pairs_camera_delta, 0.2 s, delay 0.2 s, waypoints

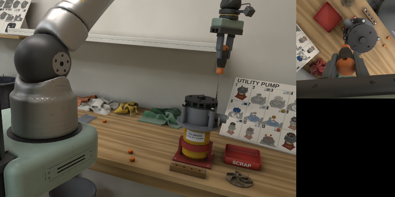R 264 -153 884, -8 97 25, -86 6 -51, 31. Base. Camera 448, 7 -97 -25

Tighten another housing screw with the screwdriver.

position x=-1 y=+3 z=+0 rotation rx=-4.1 ry=+52.8 rz=+14.1 grip=-9 | base forward=+0 left=+0 turn_left=+0.0
